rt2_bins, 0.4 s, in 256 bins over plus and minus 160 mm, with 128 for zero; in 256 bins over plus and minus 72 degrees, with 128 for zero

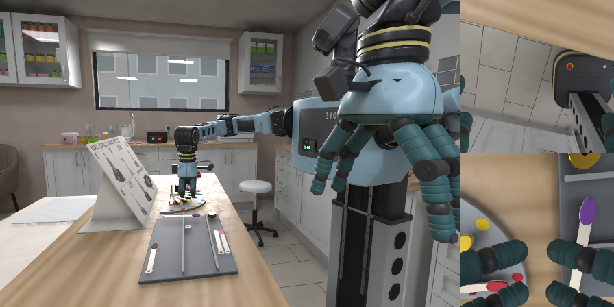R 422 -301 63, -1 -1 -100, 32 95 -1, 12, tips 19 -14 109, 19 14 109, -19 14 110, -19 -14 109. L 392 349 256, 0 0 -100, 0 -100 0, 112, tips 19 66 131, 19 -66 131, -19 -66 131, -19 66 131. Base. Camera 640 509 336, -42 -90 -13, -91 42 1

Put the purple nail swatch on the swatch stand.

0 131 153 117 128 127 126 227 128 128 128 128 128 128 128 128 128 128 128 128 128 128 128 128 128 128 0 128 128 128 128 128 128 128 128 128 128 128 128 128 128 128
